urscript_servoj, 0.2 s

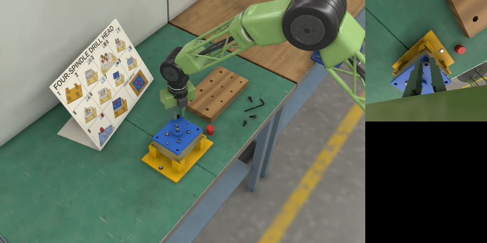R joints 8 48 87 0 45 37, 953 -132 111, 0 0 -100, -71 -70 0, 18. Torso joints 657. Base. Camera 633 786 1202, 21 -62 -75, -95 -32 0
servoj([0.1464, 0.8378, 1.5176, -0.0002, 0.7856, 0.6428])
rq_move(210)
set_torso([0.657])
set_base([0.000, 0.000, 0.0000])

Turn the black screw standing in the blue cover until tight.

servoj([0.1464, 0.8378, 1.5176, 0.0000, 0.7856, 0.3020])
set_base([0.000, 0.000, 0.0001])
